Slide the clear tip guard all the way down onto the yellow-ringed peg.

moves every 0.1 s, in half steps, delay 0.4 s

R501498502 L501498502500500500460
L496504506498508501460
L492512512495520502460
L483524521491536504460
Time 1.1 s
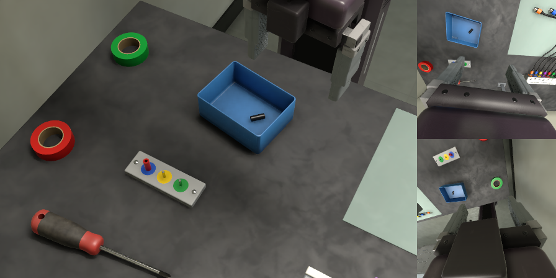C557 R463592385500600500421500562094e481484431 L519607342500600500579500439094e539489370

L475536527488552507464
L471544533486562508500
L467546534484566509500
L465546535482568508500
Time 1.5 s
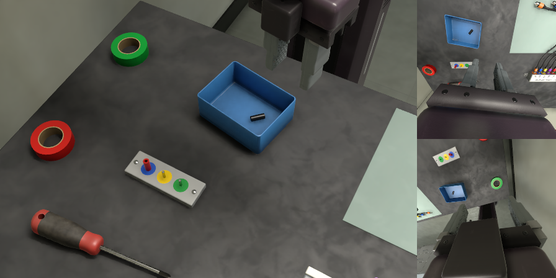C557 R463592385500600500421500562094e481484430 L518609343499600497573499432022e538490370

Re499502498 L467546534481568506500e456536500
L466546537481568506500
L468546536480568504500
L465548535480568504500
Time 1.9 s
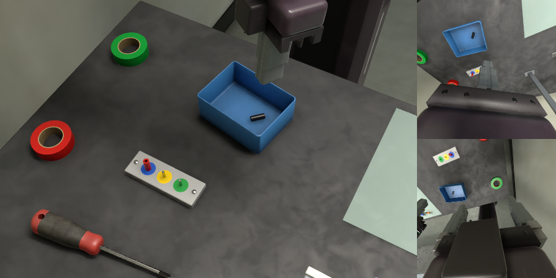C557 R463592385500600500421500562094e481484430 L511619349490599490537494407000e532495371

L467548534481568506500
L469546533484566507500
L471544533485564506500
L475536528488554507500
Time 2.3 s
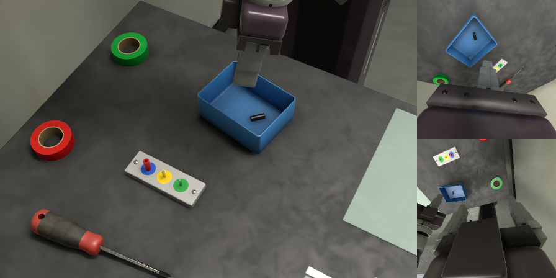C557 R463592385500600500421500562094e481484430 L504629356481597483489481402000e524503372

L481524521492540506500
L490514513495524504500
hold
hold
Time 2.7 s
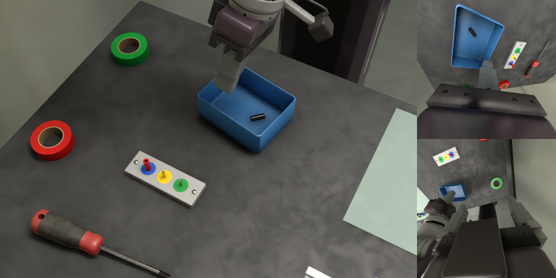C557 R463592385500600500421500562094e481484431 L498639363469594484448469420000e517514373

hold
hold
hold
hold
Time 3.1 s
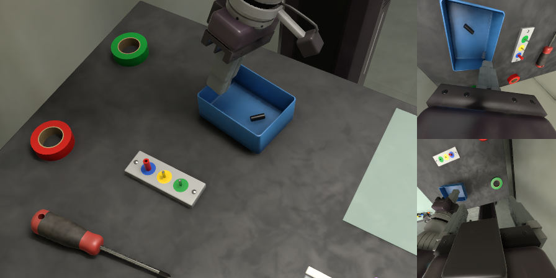C557 R463592385500600500421500562094e481484431 L496642365465593486438466430000e515519373

hold
L503496501
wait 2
L501502502
L502514504495496493500
L503528503490494487500
L501540502486494484500
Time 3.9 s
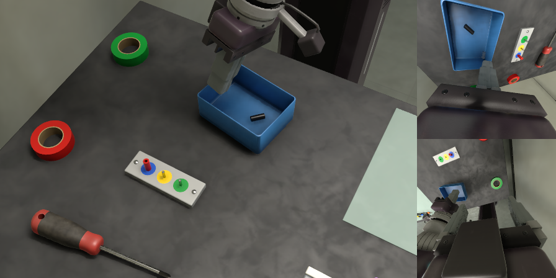C557 R463592385500600500421500562094e481484430 L496641365465593486438466429000e516519373

L496548500486494484500
L493546499491494489500
L489538496
L492524497497500499500
